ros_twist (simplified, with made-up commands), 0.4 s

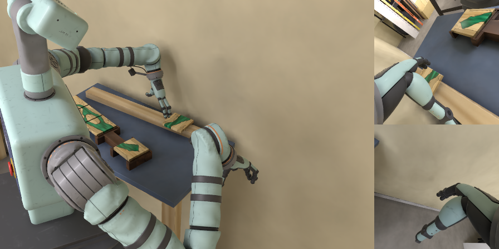R 423 -197 254, 0 0 -100, 100 0 0, 81, tips 13 -10 103, 18 89 104, 3 90 105. L 470 440 89, -4 17 -98, -17 97 17, 81, tips 12 31 89, 18 -110 90, 4 -110 90. Base. Camera -109 -921 1081, 38 72 -59, 90 -44 4

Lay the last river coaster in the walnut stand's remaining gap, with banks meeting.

right_twist: {linear: {x: 0.000, y: -0.001, z: 0.000}, angular: {x: 0.00, y: 0.00, z: 0.00}}
right_gripper: {position: 0.081}
right_thumb: {thumb_x: 0.000, thumb_y: 0.000, thumb_z: 0.000}
right_index: {index_x: 0.000, index_y: 0.000, index_z: 0.000}
right_middle: {middle_x: 0.000, middle_y: 0.000, middle_z: 0.000}
left_twist: {linear: {x: 0.130, y: -0.092, z: -0.015}, angular: {x: -0.01, y: 0.01, z: 0.80}}
left_gripper: {position: 0.081}
left_thumb: {thumb_x: 0.000, thumb_y: 0.000, thumb_z: 0.000}
left_index: {index_x: 0.000, index_y: 0.000, index_z: 0.000}
left_middle: {middle_x: 0.000, middle_y: 0.000, middle_z: 0.000}
cmd_vel: {linear: {x: 0.000, y: 0.000}, angular: {z: 0.000}}
